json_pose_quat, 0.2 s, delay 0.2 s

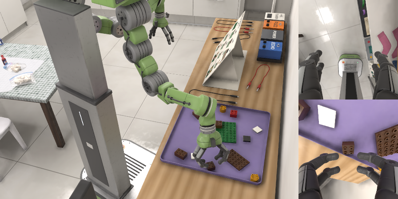R -73 -667 48, -21 -27 -94, 78 -63 0, 40, tips 18 -28 130, 18 28 131, -18 28 131, -18 -28 131. L 580 51 108, 0 0 -100, 0 -100 0, 126, tips 18 74 147, 18 -74 147, -18 -74 147, -18 74 147. Base. Camera -808 -1023 1068, 58 51 -64, 61 -79 -9
{"right": {"position": [-0.073, -0.667, 0.048], "rotation": [0.077, 0.888, 0.424, -0.157], "gripper": 0.040, "thumb": [0.018, -0.028, 0.130], "index": [0.018, 0.028, 0.131], "middle": [-0.018, 0.028, 0.131], "ring": [-0.018, -0.028, 0.131]}, "left": {"position": [0.580, 0.051, 0.108], "rotation": [0.000, -1.000, 0.000, 0.001], "gripper": 0.126, "thumb": [0.018, 0.074, 0.147], "index": [0.018, -0.074, 0.147], "middle": [-0.018, -0.074, 0.147], "ring": [-0.018, 0.074, 0.147]}, "base": [0.000, 0.000, 0.000]}

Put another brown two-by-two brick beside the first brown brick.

{"right": {"position": [-0.073, -0.667, 0.022], "rotation": [0.076, 0.890, 0.420, -0.158], "gripper": 0.028, "thumb": [0.018, -0.020, 0.130], "index": [0.018, 0.019, 0.131], "middle": [-0.018, 0.020, 0.131], "ring": [-0.018, -0.020, 0.131]}, "left": {"position": [0.580, 0.051, 0.107], "rotation": [0.001, -1.000, 0.000, 0.001]}}
